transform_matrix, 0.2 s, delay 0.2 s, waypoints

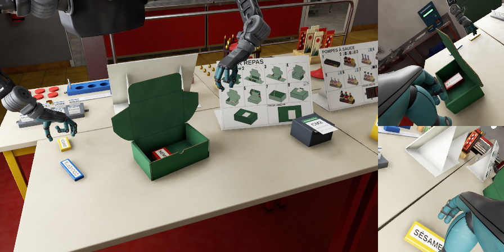R 135 -334 854, 0 0 -100, 18 98 0, 68, tips 15 5 124, 24 88 125, 6 89 125, -10 40 66. L 545 183 1048, 0 -7 -100, 12 99 -7, 30, tips 15 -24 125, 24 -69 125, 6 -69 125, -10 -40 66. Base. Camera 1238 -548 1474, -67 53 -51, 63 77 -3
right matrix: -0.984 0.179 0.000 0.135 0.179 0.984 -0.001 -0.334 -0.001 -0.001 -1.000 0.854; gripper: 0.068; thumb: 0.015 0.005 0.124; index: 0.024 0.088 0.125; middle: 0.006 0.089 0.125; ring: -0.010 0.040 0.066
left matrix: -0.993 0.122 -0.002 0.545 0.121 0.990 -0.070 0.183 -0.007 -0.070 -0.998 1.048; gripper: 0.030; thumb: 0.015 -0.024 0.125; index: 0.024 -0.069 0.125; middle: 0.006 -0.069 0.125; ring: -0.010 -0.040 0.066
base: 0.000 0.000 0.000

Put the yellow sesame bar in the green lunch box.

right matrix: -0.984 0.179 0.000 0.135 0.179 0.984 -0.002 -0.334 -0.001 -0.002 -1.000 0.829; gripper: 0.056; thumb: 0.015 0.011 0.124; index: 0.024 0.082 0.125; middle: 0.006 0.084 0.125
left matrix: -0.993 0.117 0.000 0.545 0.117 0.991 -0.072 0.182 -0.008 -0.071 -0.997 1.048; thumb: 0.015 -0.025 0.124; index: 0.024 -0.070 0.126; ring: -0.010 -0.040 0.067
